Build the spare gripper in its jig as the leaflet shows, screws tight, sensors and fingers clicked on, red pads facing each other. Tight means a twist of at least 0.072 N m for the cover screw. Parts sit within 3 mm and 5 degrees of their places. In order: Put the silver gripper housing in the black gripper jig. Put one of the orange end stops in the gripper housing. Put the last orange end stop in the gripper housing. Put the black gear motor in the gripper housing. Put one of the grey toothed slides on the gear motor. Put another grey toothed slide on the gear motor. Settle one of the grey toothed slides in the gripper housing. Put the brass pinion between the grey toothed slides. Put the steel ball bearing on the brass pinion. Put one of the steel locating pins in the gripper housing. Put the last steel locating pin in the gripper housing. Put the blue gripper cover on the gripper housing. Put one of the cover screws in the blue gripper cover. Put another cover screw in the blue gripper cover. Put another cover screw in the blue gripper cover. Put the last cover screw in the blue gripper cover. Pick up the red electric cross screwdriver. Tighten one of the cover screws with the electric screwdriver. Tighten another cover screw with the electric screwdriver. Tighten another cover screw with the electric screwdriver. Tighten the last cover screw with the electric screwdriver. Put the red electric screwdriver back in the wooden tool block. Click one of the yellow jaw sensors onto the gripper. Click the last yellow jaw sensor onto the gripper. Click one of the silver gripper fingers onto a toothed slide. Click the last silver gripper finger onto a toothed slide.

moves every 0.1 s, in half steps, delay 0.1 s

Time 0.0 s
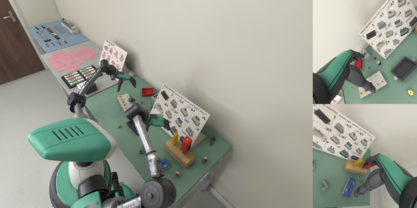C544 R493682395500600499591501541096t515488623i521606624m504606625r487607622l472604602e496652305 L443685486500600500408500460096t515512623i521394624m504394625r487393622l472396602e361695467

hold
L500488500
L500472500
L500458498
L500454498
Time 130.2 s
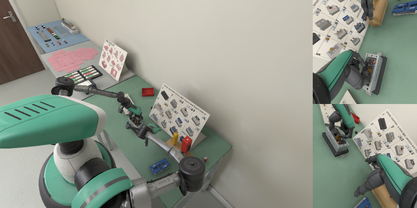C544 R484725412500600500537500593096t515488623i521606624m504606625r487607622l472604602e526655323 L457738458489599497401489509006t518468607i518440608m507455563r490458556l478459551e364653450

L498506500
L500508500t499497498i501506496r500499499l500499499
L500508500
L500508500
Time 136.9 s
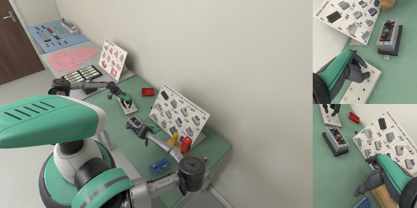C544 R484725412500600500537500593096t515488623i521606624m504606625r487607622l472604602e526655323 L438740494499600500400499509005t515468625i516439626m506457574r490460566l479461560e359654449

L500514502
L498514498
hold
L500502500
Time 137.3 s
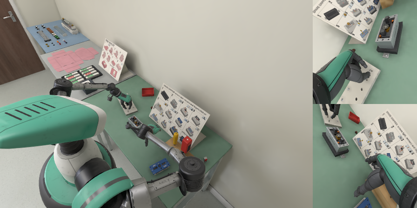C544 R484725412500600500537500593096t515488623i521606624m504606625r487607622l472604602e526655323 L437743494500600500400500509005t515468625i516439626m506457574r490460566l479461560e360655449

hold
hold
L504504498
L508512498
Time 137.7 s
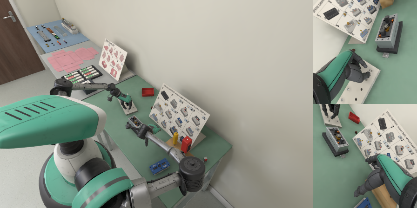C544 R484725412500600500537500593096t515488623i521606624m504606625r487607622l472604602e526655323 L438743494500600500400500509005t515468625i516439626m506457574r490460566l479461560e360655449

L506520498
L500524500
L500524500
L500518500
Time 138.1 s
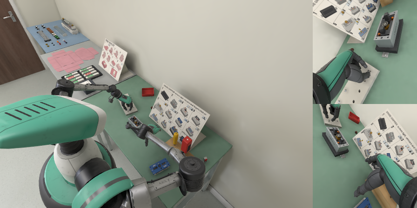C544 R484725412500600500537500593096t515488623i521606624m504606625r487607622l472604602e526655323 L439747494500600500400500509005t515468625i516439626m506457574r490460566l479461560e362657449

L500510500
hold
hold
Lt500495500i500503500
Lt500493500i500505500
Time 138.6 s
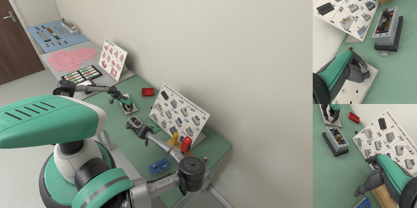C544 R484725412500600500537500593096t515488623i521606624m504606625r487607622l472604602e526655323 L439749494500600500400500509005t515468625i516439626m506457574r490460566l479461560e364658450

Li501506500
Lt500493500i501506500
Lt500498499i501506499
Lt500494498i500504498m500500499
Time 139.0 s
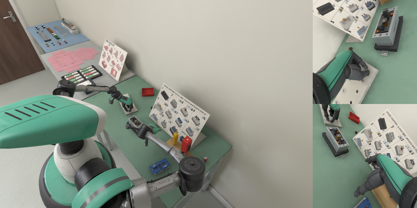C544 R484725412500600500537500593096t515488623i521606624m504606625r487607622l472604602e526655323 L439749494500600500400500509000t515462625i516443626m506457574r490460566l479461560e364658450

Lt501492497i501506497m500500497r500500497l500500497
Lt501491497
Li501506498m500500497r500500497
L500496498t501493498i501505499m500500497r500500497l501499498
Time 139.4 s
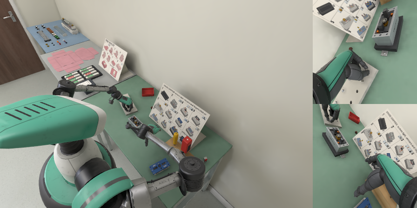C544 R484725412500600500537500593096t515488623i521606624m504606625r487607622l472604602e526655323 L439749494500600500400500509000t515461625i516444625m506456572r490460564l478461557e363658450

L500482498m500500497l501499498
L502464496t501494499r500499498
L508450480500494500500l500500499
L518444460500488500500
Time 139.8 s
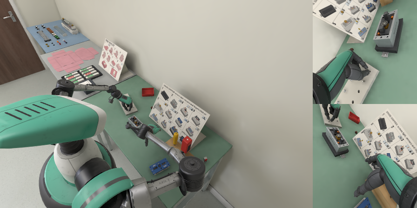C544 R484725412500600500537500593096t515488623i521606624m504606625r487607622l472604602e526655323 L439744493500600500400500508000t515461625i517444626m506456569r490459561l479460555e360655449

L525446438500484500500
L531452422500480498500
L531458422498478498500
L529464432498480498500
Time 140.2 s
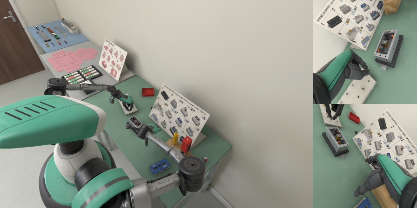C544 R484725412500600500537500593096t515488623i521606624m504606625r487607622l472604602e526655323 L444733479500600501400500495000t515461625i517444626m506456568r490459561l479460555e351651445

L525472444500484498500t501493498i500507498m500500499
L520484454498488498500r500499499
L512502472498492500500m500500498l500500499
L504518488i501506498
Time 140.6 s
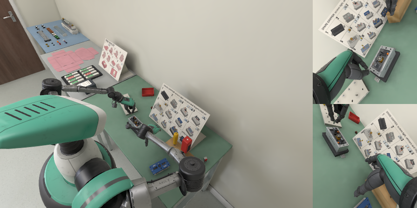C544 R484725412500600500537500593096t515488623i521606624m504606625r487607622l472604602e526655323 L449729468501600500401501484000t515461625i516444626m506456568r490459560l479460555e349651444

L500516496t502494498i501505498m500499500
Lm500500501
Ll501500501
Lt501494498i501506498r500500501
